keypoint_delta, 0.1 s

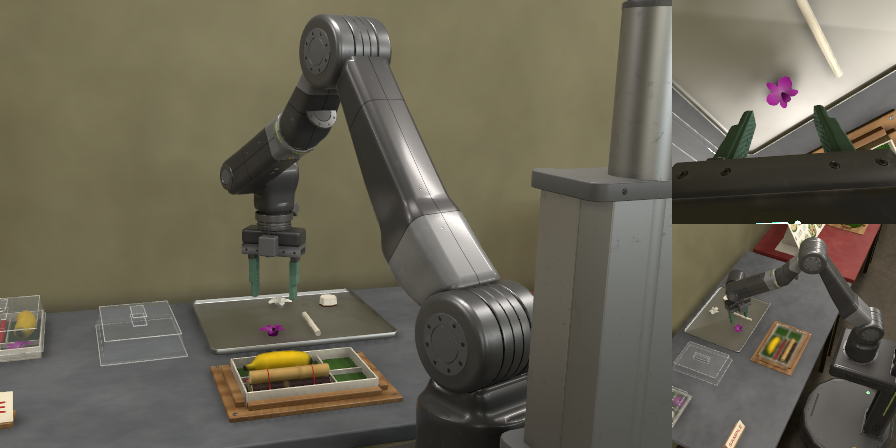R -110 411 1353, 0 100 0, 97 0 -23, 63. Base. Camera 504, 0 20 98, 100 -2 0

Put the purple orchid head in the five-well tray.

R499500504502500504500500496
